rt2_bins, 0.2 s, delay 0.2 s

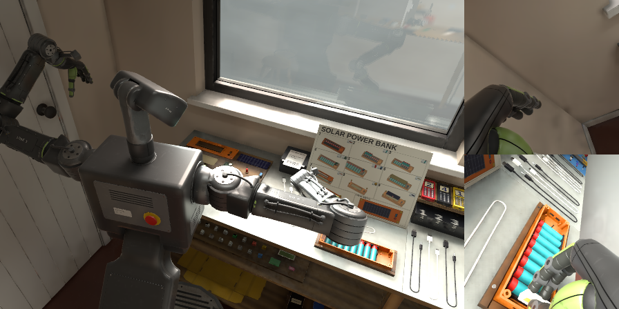R 253 -541 58, -1 -5 -100, -21 -98 5, 4, tips 15 37 124, 24 56 125, 6 56 125, -10 43 56, -22 42 51. L 401 445 395, 0 0 -100, -100 0 0, 96, tips 15 12 123, 21 -106 124, 4 -106 125, -13 -107 122, -28 -104 102. Base. Camera -603 -381 1006, 77 17 -62, 24 -97 3

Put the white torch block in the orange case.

0 128 129 123 128 128 128 255 128 128 128 128 128 128 128 128 128 128 128 128 128 128 128 128 128 128 128 128 128 0 128 128 128 128 128 128 128 128 128 128 128 128 128 128 128 128 128 128
